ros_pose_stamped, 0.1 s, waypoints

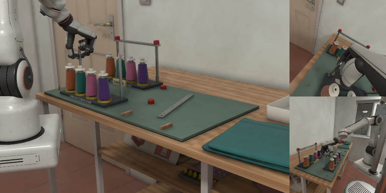R 271 548 155, -5 15 -99, 85 53 3, 0, tips 25 53 154, 26 81 157, 9 65 89, -14 61 79, -31 60 72. Base. Camera 281 -1173 466, 15 95 -28, 99 -17 -3
pose: {position: {x: 0.2713, y: 0.5483, z: 0.1546}, orientation: {x: -0.484, y: -0.872, z: -0.053, w: 0.059}}
gripper: {position: 0.0000}
thumb: {thumb_x: 0.0252, thumb_y: 0.0526, thumb_z: 0.1539}
index: {index_x: 0.0258, index_y: 0.0805, index_z: 0.1565}
middle: {middle_x: 0.0094, middle_y: 0.0645, middle_z: 0.0889}
ring: {ring_x: -0.0143, ring_y: 0.0609, ring_z: 0.0794}
little: {little_x: -0.0312, little_y: 0.0597, little_z: 0.0719}
base: {forward: 0.0000, left: 0.0000, turn_left: 0.000}

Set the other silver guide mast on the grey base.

pose: {position: {x: 0.2703, y: 0.5470, z: 0.1548}, orientation: {x: -0.576, y: -0.814, z: -0.054, w: 0.049}}
gripper: {position: 0.0006}
thumb: {thumb_x: 0.0257, thumb_y: 0.0573, thumb_z: 0.1516}
index: {index_x: 0.0270, index_y: 0.0736, index_z: 0.1534}
middle: {middle_x: 0.0094, middle_y: 0.0646, middle_z: 0.0888}
ring: {ring_x: -0.0148, ring_y: 0.0607, ring_z: 0.0799}
little: {little_x: -0.0303, little_y: 0.0589, little_z: 0.0729}
base: {forward: -0.0003, left: 0.0000, turn_left: 0.000}
